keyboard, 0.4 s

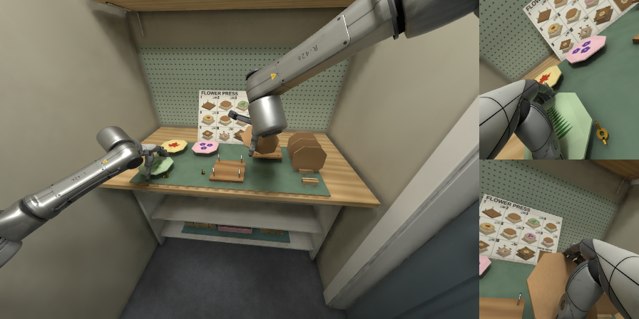R 63 271 535, -17 89 42, 45 -31 84, 104, tips 8 -20 127, 25 125 127, 7 124 128, -11 123 125. L -358 428 574, 1 100 9, -10 10 -99, 104, tips 7 22 127, 25 -124 128, 6 -124 128, -11 -126 123. Base. Head 1 34. Camera 454, 0 56 83, 100 0 0

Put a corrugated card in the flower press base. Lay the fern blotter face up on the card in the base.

R> a60 f45 w10 k11 q9 l9 thumb 0 3 0 middle 0 -1 0
